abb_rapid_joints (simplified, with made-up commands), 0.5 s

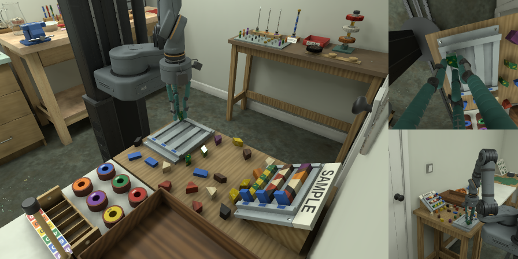R joints -54 94 7 146 -6 30 11, 314 -3 62, 1 0 -100, 86 51 1, 26. Torso joints 732. Base. Camera 829 -522 531, -52 61 -59, 76 64 -1
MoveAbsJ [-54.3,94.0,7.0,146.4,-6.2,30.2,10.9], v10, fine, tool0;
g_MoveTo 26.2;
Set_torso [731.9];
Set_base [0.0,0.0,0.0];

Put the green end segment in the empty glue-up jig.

MoveAbsJ [-61.9,100.4,15.4,143.9,-5.4,23.2,14.3], v80, fine, tool0;
g_MoveTo 23.0;
Set_base [0.0,-0.1,0.0];
